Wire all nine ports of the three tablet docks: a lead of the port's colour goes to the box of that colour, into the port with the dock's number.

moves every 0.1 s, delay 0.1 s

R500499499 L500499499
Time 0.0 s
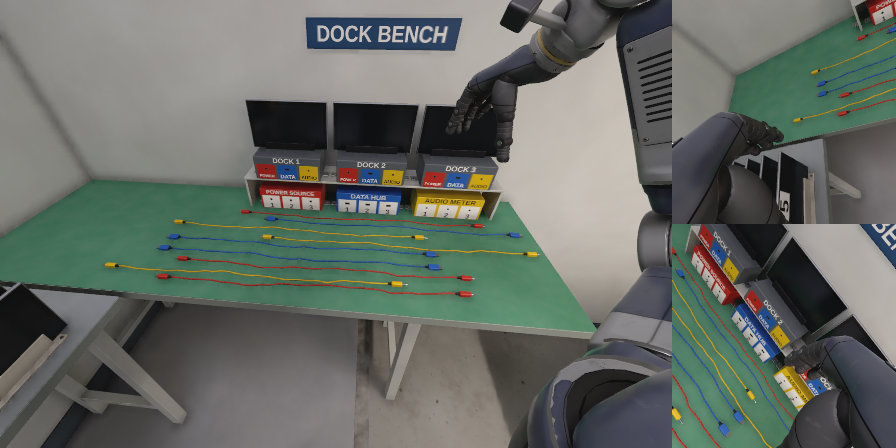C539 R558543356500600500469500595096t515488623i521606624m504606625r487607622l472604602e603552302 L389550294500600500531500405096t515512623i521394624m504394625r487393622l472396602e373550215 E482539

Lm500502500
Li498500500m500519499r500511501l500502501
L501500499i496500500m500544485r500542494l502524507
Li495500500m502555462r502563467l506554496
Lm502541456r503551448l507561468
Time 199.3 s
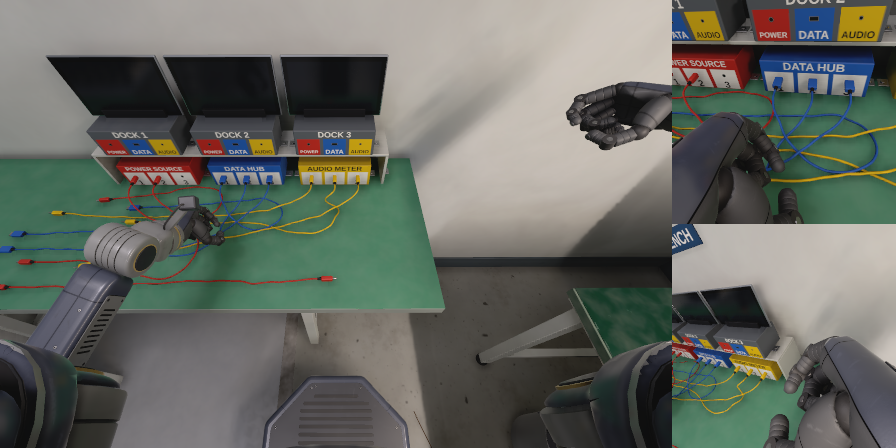C554 R596566341419556484481500598011t517529607i518566608m506543574r490540566l478539560e627561252 L437629336545587522546499411008t517469607i518437608m507457574r490460566l478461560e394608233 E500554

L549502479500516499500e501501502
L549504479501516499500e502503505
L549506479501515500500
L548510480500514500500
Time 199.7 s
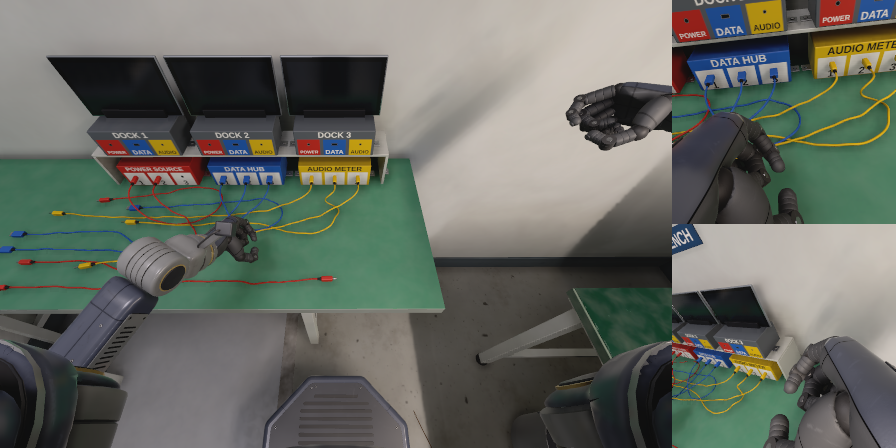C554 R596566341419556484481500598011t517529607i518566608m506543574r490540566l478539560e627561252 L459631327549587511523499403008t517469607i518437608m507457574r490460566l478461560e394609233 E500554

L547513482500512500500
L544515483500509500500
L537514486500507500500
L527511490500505499500
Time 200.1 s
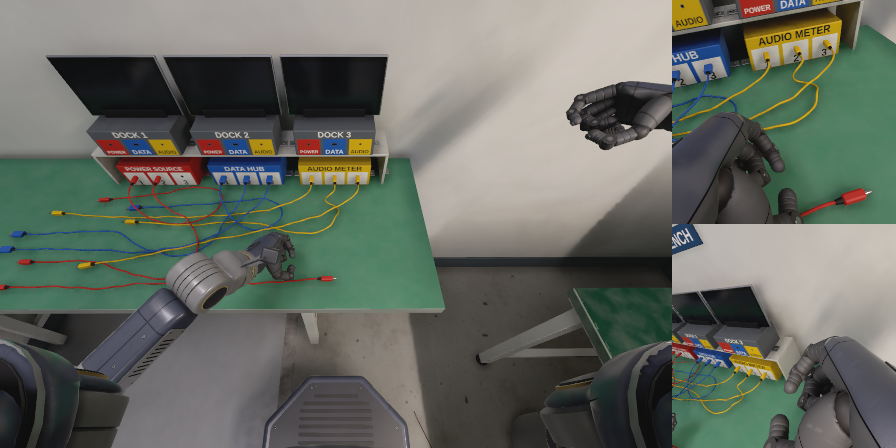C554 R596566341419556484481500598011t517529607i518566608m506543574r490540566l478539560e627561252 L479637319550587503507499400008t517469607i518437608m507457574r490460566l478461560e399614238 E500554

L516507493501503499500
L506503496
hold
hold
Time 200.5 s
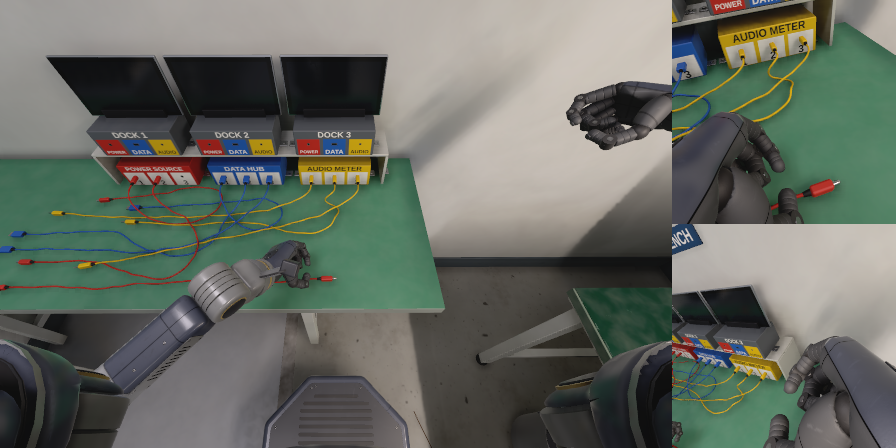C554 R596566341419556484481500598011t517529607i518566608m506543574r490540566l478539560e627561252 L485640317550586502503500400008t517469607i518437608m507457574r490460566l478461560e402616239 E500554

L506507500
L513516500
L517521500499501500500
L517522500
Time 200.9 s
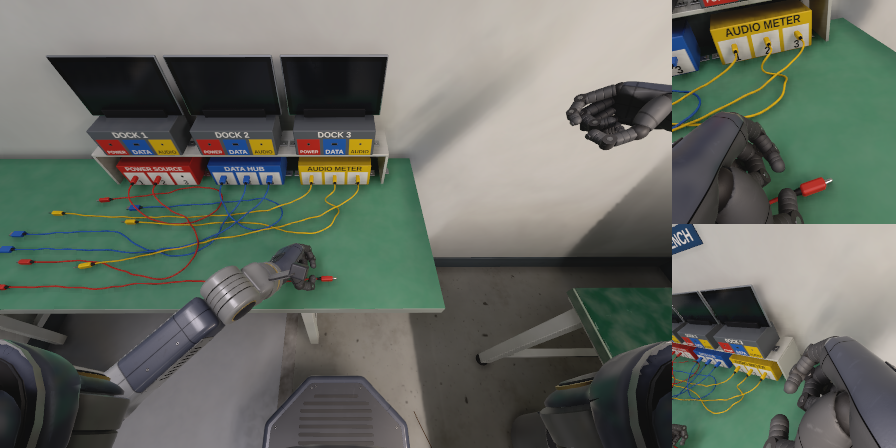C554 R596566341419556484481500598011t517529607i518566608m506543574r490540566l478539560e627561252 L489644317550586501503500400008t517469607i518437608m507457574r490460566l478461560e404618239 E500554

L513519499
L507513499
L502506499
hold
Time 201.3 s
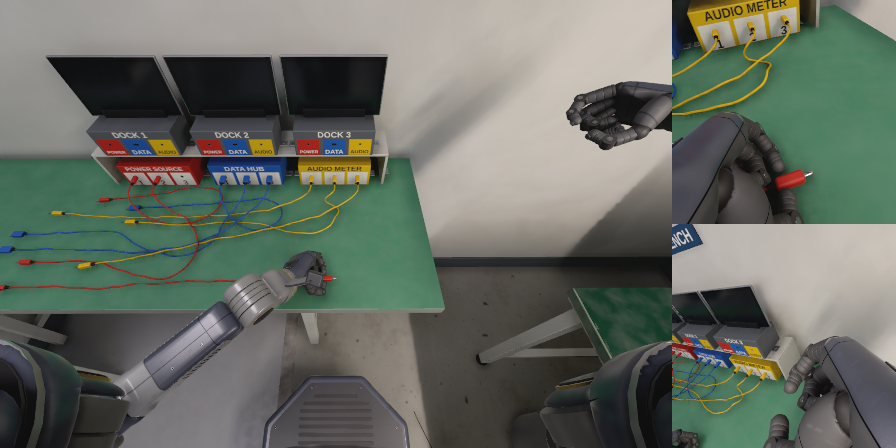C554 R596566341419556484481500598011t517529607i518566608m506543574r490540566l478539560e627561252 L494652317550587500502499400008t517469607i518437608m507457574r490460566l478461560e408621240 E500554

hold
Lt500496500i501504500
Lt500495500i501505500
Li501505500
Li500505500
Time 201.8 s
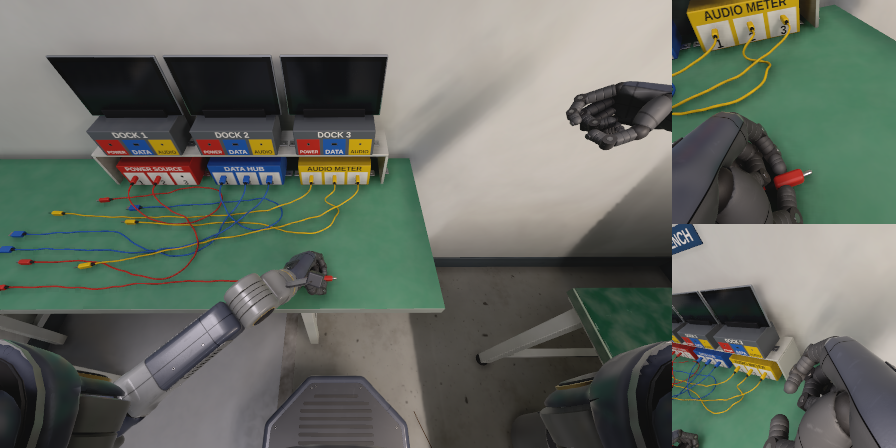C554 R596566341419556484481500598011t517529607i518566608m506543574r490540566l478539560e627561252 L494652317550587500502499400002t517466607i518440608m507457574r490460566l478461560e409621240 E500554

Lt500500498i500503498
L499500499t501496496i501506496m500500497r500500498l501500498
Lt501490494i502510493r500500497
Lm500500497l501500497
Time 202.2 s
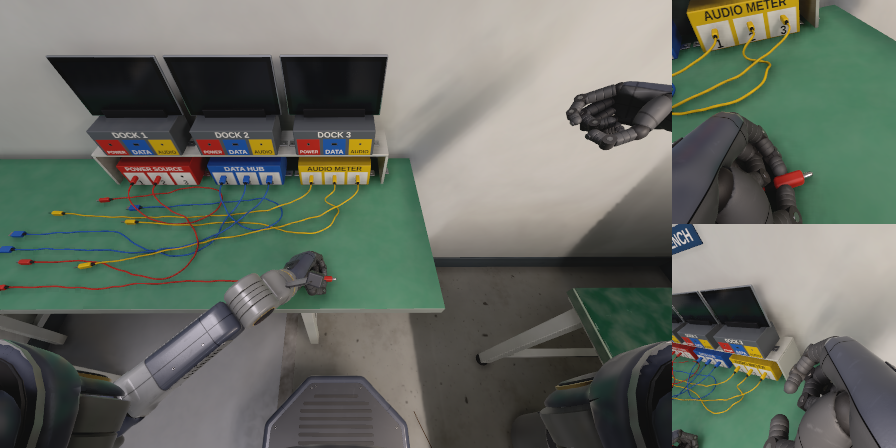C554 R596566341419556484481500598011t517529607i518566608m506543574r490540566l478539560e627561252 L494652317550587500502499400001t518466605i518443607m507457573r490460565l479461559e409621240 E500554

Lt501488495i502511494m500500497r500500497
Li502512494m500500497r500500497l500500498
Lm500500497l500500498
Lm500500497r500500497l500500498
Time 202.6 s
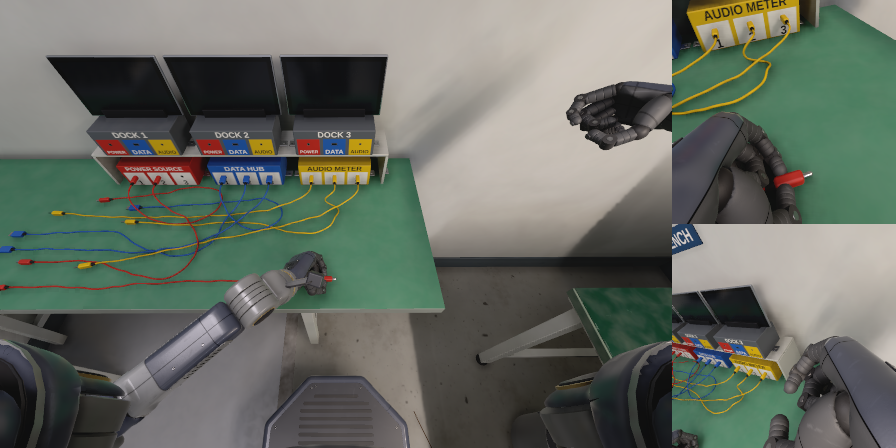C554 R596566341419556484481500598011t517529607i518566608m506543574r490540566l478539560e627561252 L494652317550587500502499400001t517465606i518443608m507456569r490460562l479460556e409621240 E500554

hold
L499498499t502488494m500500497r500499497l500499498
L498489500
L496479501501499500500
